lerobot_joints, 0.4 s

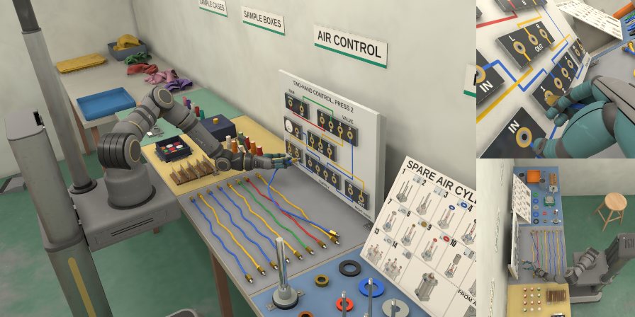R joints -48 75 -36 99 80 -49 84, 605 -11 87, 99 -2 -11, -2 -100 0, 26, tips 13 22 104, 18 60 106, 4 60 105. Torso joints 581. Base. Camera -108 -1256 881, 35 81 -48, 88 -45 -12
{"j1.pos": -48.2, "j2.pos": 74.8, "j3.pos": -35.9, "j4.pos": 98.7, "j5.pos": 79.7, "j6.pos": -49.4, "j7.pos": 84.1, "grip.pos": 32, "thumb_x.pos": 12.6, "thumb_y.pos": 22.0, "thumb_z.pos": 104.3, "index_x.pos": 17.7, "index_y.pos": 60.2, "index_z.pos": 105.7, "middle_x.pos": 3.5, "middle_y.pos": 60.4, "middle_z.pos": 104.8, "t1.pos": 581.0, "forward.pos": 0.0, "left.pos": 0.0, "turn_left.pos": 0.0}

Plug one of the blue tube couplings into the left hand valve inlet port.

{"j1.pos": -48.2, "j2.pos": 74.8, "j3.pos": -35.8, "j4.pos": 98.8, "j5.pos": 79.7, "j6.pos": -49.4, "j7.pos": 84.1, "grip.pos": 27, "thumb_x.pos": 13.1, "thumb_y.pos": 22.4, "thumb_z.pos": 104.6, "index_x.pos": 17.2, "index_y.pos": 57.1, "index_z.pos": 105.6, "middle_x.pos": 4.6, "middle_y.pos": 55.3, "middle_z.pos": 104.9, "t1.pos": 581.0, "forward.pos": 0.2, "left.pos": 0.1, "turn_left.pos": 0.0}
